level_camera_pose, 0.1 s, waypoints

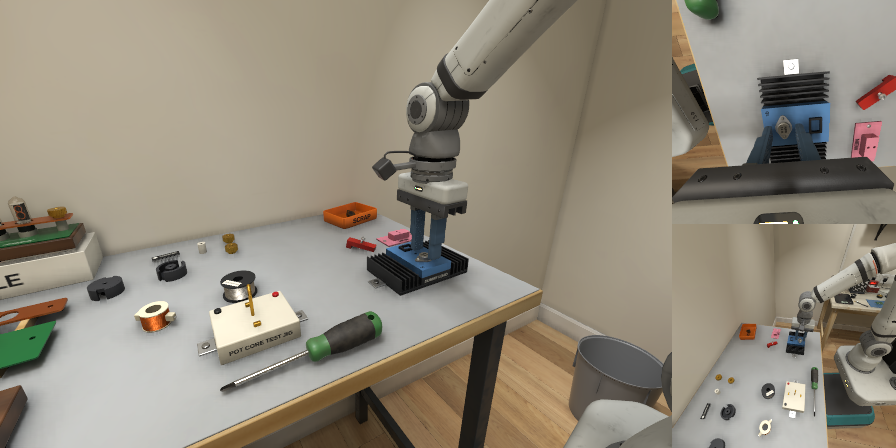R 146 231 494, 0 100 1, -46 -1 89, 32. Base. Camera 1107, -1 35 94, 100 3 0
R537558374500600501454499589032 B500500500

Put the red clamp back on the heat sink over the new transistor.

R536552375500600500454500589032
